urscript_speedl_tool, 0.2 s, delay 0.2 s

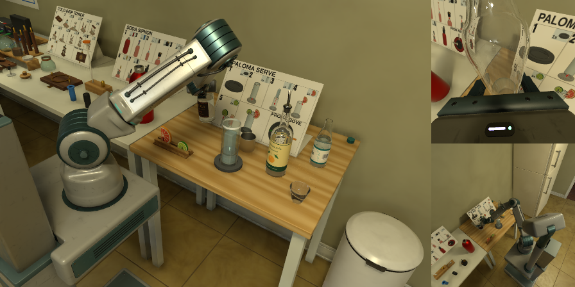R -18 582 1224, 11 50 86, 99 -11 -6, 68. Base. Camera 774, 3 57 82, 100 -4 0

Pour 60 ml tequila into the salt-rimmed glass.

speedl(in_tool([-0.038, -0.081, 0.104, 0.32, 0.07, -0.03]), a=5)
rq_move(135)
set_base([0.000, 0.000, 0.00])
